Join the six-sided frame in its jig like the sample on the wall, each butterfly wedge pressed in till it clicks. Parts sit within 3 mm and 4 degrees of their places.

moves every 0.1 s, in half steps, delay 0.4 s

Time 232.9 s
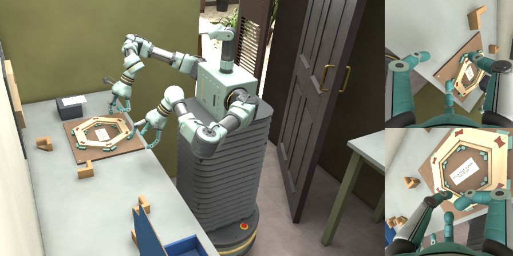C534 R420712608456584469558553562009t500500647i516509608m483510608e436664696 L458721566442581488429443458083t500549646i543475646m457475647e524684512

hold
R503498500
hold
hold
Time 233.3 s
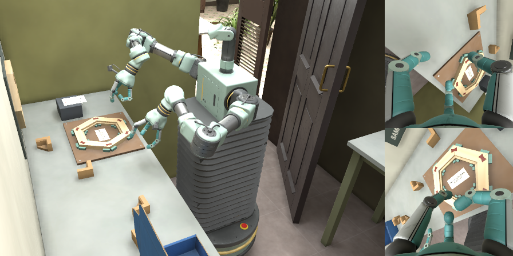C534 R420704618449579466553560560009t500500647i516509608m483510608e439661707 L458721566442581488429443458083t500549646i543475646m457475647e524684512

hold
Rt500496502i501501504m499500504
Rt500476507i508505521m492505521
Rt500452508i529517537m471517537
Rt500433501i543525534m457525534
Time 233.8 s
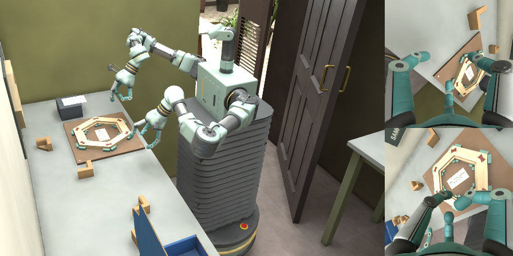C534 R420703618450579466553559560009t500500647i516509608m483510608e439661707 L458721566442581488429443458083t500549646i543475646m457475647e524684512

Rt500442494i546526518m454526518
Rt500462491
Ri515509498m485508498
Ri505503499
hold
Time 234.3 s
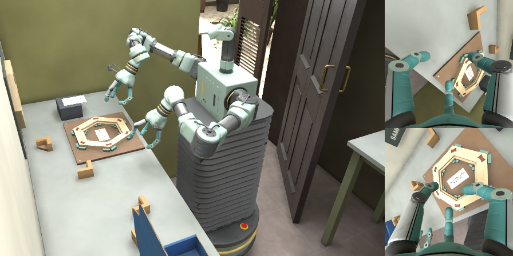C534 R420704618450579466553559560075t500456655i540523643m460523644e439661707 L458721566442581488429443458083t500549646i543475646m457475647e524684512

Rm499501500
hold
hold
hold
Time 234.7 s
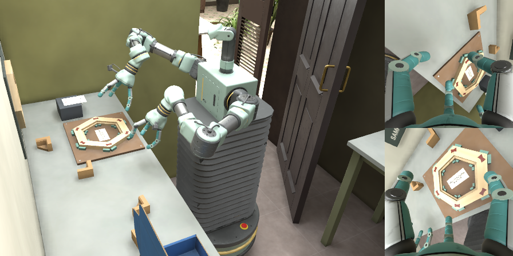C534 R420704618450580466553559560142t500418647i570541647m430540647e439661707 L458721566442581488429443458083t500549646i543475646m457475647e524684512

hold
hold
hold
hold
